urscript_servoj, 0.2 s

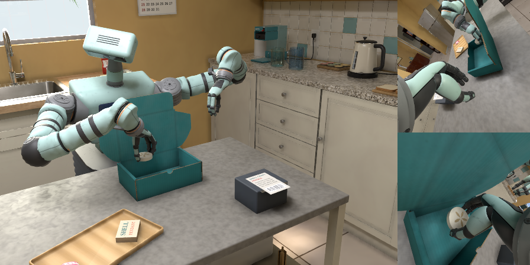R joints 85 47 -43 102 144 -106 -11, 459 -45 106, 0 0 -100, -47 88 0, 49, tips 13 9 105, 18 71 105, 3 70 105. L joints 73 95 -25 117 145 -87 15, 458 245 206, 0 0 -100, -51 86 0, 26, tips 13 -20 104, 18 -58 105, 3 -58 105. Torso joints 129. Base. Camera 1550 -487 605, -80 49 -34, 53 85 -3
servoj([1.4845, 0.8167, -0.7460, 1.7876, 2.5171, -1.8417, -0.1876]) # right
rq_move(99) # right
set_thumb([0.013, 0.009, 0.105]) # right
set_index([0.018, 0.071, 0.105]) # right
set_middle([0.003, 0.070, 0.105]) # right
servoj([1.2762, 1.6546, -0.4442, 2.0365, 2.5241, -1.5246, 0.2531]) # left
rq_move(173) # left
set_thumb([0.013, -0.020, 0.104]) # left
set_index([0.018, -0.058, 0.105]) # left
set_middle([0.003, -0.058, 0.105]) # left
set_torso([0.129])
set_base([0.000, 0.000, 0.0000])

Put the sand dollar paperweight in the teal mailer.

servoj([1.4752, 0.8024, -0.7546, 1.8121, 2.4925, -1.8243, -0.1764]) # right
rq_move(145) # right
set_thumb([0.014, 0.025, 0.102]) # right
set_index([0.017, 0.060, 0.104]) # right
set_middle([0.003, 0.065, 0.104]) # right
servoj([1.2751, 1.6545, -0.4440, 2.0360, 2.5238, -1.5236, 0.2520]) # left
set_index([0.017, -0.059, 0.105]) # left
set_base([0.000, 0.000, 0.0002])
